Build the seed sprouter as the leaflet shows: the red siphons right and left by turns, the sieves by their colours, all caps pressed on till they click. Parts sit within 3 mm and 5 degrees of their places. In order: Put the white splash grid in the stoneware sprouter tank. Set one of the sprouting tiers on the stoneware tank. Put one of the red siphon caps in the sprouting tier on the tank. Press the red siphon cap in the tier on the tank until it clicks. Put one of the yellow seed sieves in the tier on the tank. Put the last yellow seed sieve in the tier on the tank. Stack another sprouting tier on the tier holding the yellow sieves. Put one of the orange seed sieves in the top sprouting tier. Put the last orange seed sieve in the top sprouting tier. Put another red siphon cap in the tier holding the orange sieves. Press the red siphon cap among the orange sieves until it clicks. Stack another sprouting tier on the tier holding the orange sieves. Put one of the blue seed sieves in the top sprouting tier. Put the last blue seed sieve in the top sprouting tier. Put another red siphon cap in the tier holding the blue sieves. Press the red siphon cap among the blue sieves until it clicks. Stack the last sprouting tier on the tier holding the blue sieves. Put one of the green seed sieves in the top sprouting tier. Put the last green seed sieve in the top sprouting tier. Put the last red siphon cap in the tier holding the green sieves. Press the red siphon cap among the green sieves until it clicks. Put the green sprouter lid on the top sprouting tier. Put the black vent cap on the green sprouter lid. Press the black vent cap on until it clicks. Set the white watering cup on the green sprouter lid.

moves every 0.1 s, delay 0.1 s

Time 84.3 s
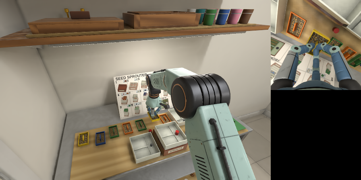C534 R529641390506600502404506471002t500489646i507505644m494505645e538545310 E484534

R500499500
Ri495492495m505492495
R500499500
R501495497500503500500
R503488493500508500500
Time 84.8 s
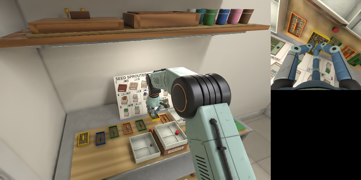C534 R529640389506600501404506472002t500489646i507504644m494504644e539544309 E484534

R506478485500516500500
R509473477500524500500
R511473472500530500500
R512480469500532499500
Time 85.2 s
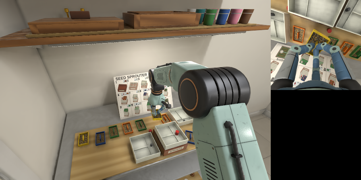C534 R532631382506600500400506500002t500489646i507504644m494504644e540537303 E484534

R512489469500533499500i496492496m504492496
R512496469499534500500
R513502468499535500500
R513505468500534499500
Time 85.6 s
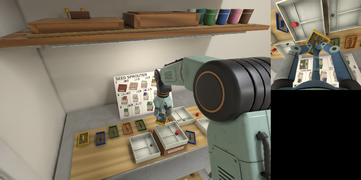C534 R537627368506600497413507549002t500489646i507504644m493504644e543529293 E484534

R512506469500533499500
R512506469499533500500
R511505471499532500500
R510504474500528500500i497492497m503492497
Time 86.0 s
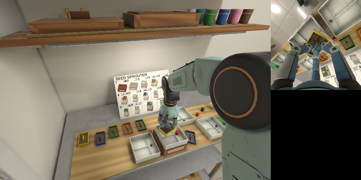C534 R543629354504600494447507585002t500489646i507504644m493504644e545523284 E484534

R507503481500520500500
R505502488500512500500
R502501495500506500500
hold
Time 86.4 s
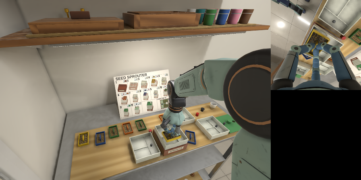C534 R546630347503600493472507596002t500489646i507504645m493504645e546520279 E484534

hold
hold
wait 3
R500507501
R501514501501499500500
